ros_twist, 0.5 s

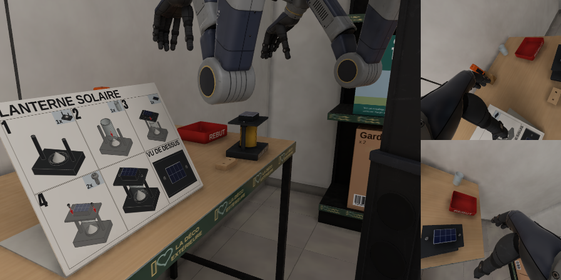R 495 -182 331, 0 0 -100, 100 0 0, 96, tips 15 -12 123, 21 106 124, 4 106 125, -13 107 122, -28 104 102. L 417 201 358, 0 0 -100, -100 0 0, 96, tips 15 12 123, 21 -106 124, 4 -106 125, -13 -107 122, -28 -104 102. Base. Camera -390 573 352, 84 -48 -26, -50 -87 0

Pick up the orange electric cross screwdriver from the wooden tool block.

right_twist: {linear: {x: 0.000, y: 0.000, z: 0.000}, angular: {x: 0.00, y: 0.00, z: 0.00}}
right_gripper: {position: 0.096}
right_thumb: {thumb_x: 0.000, thumb_y: 0.000, thumb_z: 0.000}
right_index: {index_x: 0.000, index_y: 0.000, index_z: 0.000}
right_middle: {middle_x: 0.000, middle_y: 0.000, middle_z: 0.000}
right_ring: {ring_x: 0.000, ring_y: 0.000, ring_z: 0.000}
right_little: {little_x: 0.000, little_y: 0.000, little_z: 0.000}
left_twist: {linear: {x: 0.000, y: 0.000, z: 0.000}, angular: {x: 0.00, y: 0.00, z: 0.00}}
left_gripper: {position: 0.096}
left_thumb: {thumb_x: 0.000, thumb_y: 0.000, thumb_z: 0.000}
left_index: {index_x: 0.000, index_y: 0.000, index_z: 0.000}
left_middle: {middle_x: 0.000, middle_y: 0.000, middle_z: 0.000}
left_ring: {ring_x: 0.000, ring_y: 0.000, ring_z: 0.000}
left_little: {little_x: 0.000, little_y: 0.000, little_z: 0.000}
cmd_vel: {linear: {x: 0.031, y: 0.102}, angular: {z: -0.153}}
